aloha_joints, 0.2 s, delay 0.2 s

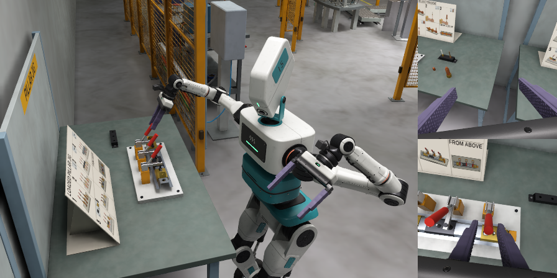R joints 139 98 -112 110 -97 89 18, 429 -526 209, 50 -6 -87, -13 -99 0, 40. L joints 99 133 -37 140 -62 80 34, 264 416 350, 80 5 -60, 20 -96 19, 128. Torso joints 344. Base. Camera 899 1220 1130, -36 -80 -49, -91 41 1
[1.729, 2.324, -0.646, 2.443, -1.074, 1.390, 0.586, 1.00, 2.424, 1.717, -1.946, 1.912, -1.694, 1.558, 0.320, 0.31, 0.344, 0.000, 0.000, 0.000]

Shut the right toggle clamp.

[1.729, 2.324, -0.646, 2.443, -1.074, 1.390, 0.586, 1.00, 2.469, 1.624, -1.792, 2.033, -1.589, 1.726, 0.516, 0.51, 0.344, 0.000, 0.000, 0.000]
